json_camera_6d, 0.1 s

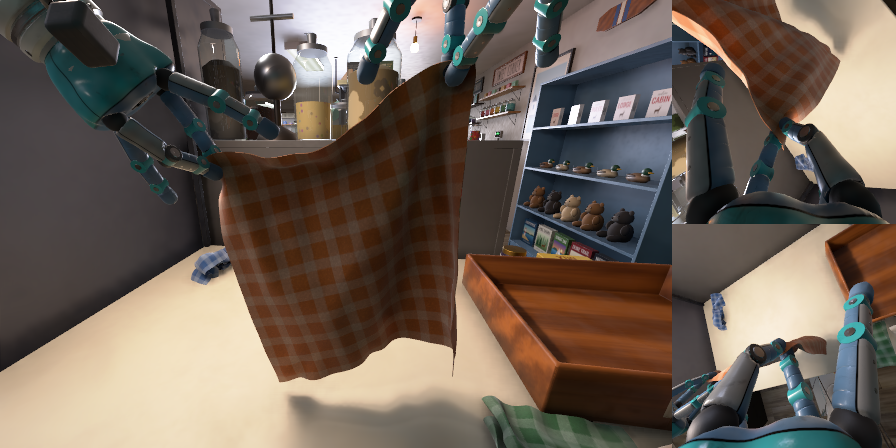R 99 -131 218, -3 56 83, 19 82 -55, 0, tips 0 -6 125, 83 0 119, 0 2 126, -75 0 122. L -127 -58 272, 53 61 58, -5 71 -70, 0, tips 0 2 124, 78 0 121, 0 -6 127, -76 0 122. Base. Head 9 17. Camera 316, 0 -96 -30
{"right": {"position": [0.099, -0.131, 0.218], "rotation": [0.982, -0.141, 0.126, 0.187, 0.816, -0.548], "gripper": 0.000, "thumb": [0.000, -0.006, 0.125], "index": [0.083, 0.000, 0.119], "middle": [0.000, 0.002, 0.126], "ring": [-0.075, 0.000, 0.122]}, "left": {"position": [-0.127, -0.058, 0.272], "rotation": [0.846, -0.345, -0.406, -0.048, 0.709, -0.703], "gripper": 0.000, "thumb": [0.000, 0.002, 0.124], "index": [0.078, 0.000, 0.121], "middle": [0.000, -0.006, 0.127], "ring": [-0.076, 0.000, 0.122]}, "base": [0.000, 0.000, 0.000], "head": [0.150, 0.299]}

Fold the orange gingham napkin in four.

{"right": {"position": [0.099, -0.121, 0.221], "rotation": [0.993, -0.098, 0.072, 0.121, 0.786, -0.607], "gripper": 0.000, "thumb": [0.000, 0.013, 0.113], "index": [0.084, 0.000, 0.118], "middle": [0.000, -0.025, 0.110], "ring": [-0.075, 0.000, 0.122]}, "left": {"position": [-0.133, -0.064, 0.271], "rotation": [0.893, -0.276, -0.357, -0.070, 0.698, -0.713], "gripper": 0.000, "thumb": [0.000, -0.015, 0.114], "index": [0.078, 0.000, 0.121], "middle": [0.000, 0.021, 0.110], "ring": [-0.076, 0.000, 0.122]}, "base": [0.000, 0.000, 0.000], "head": [0.150, 0.300]}
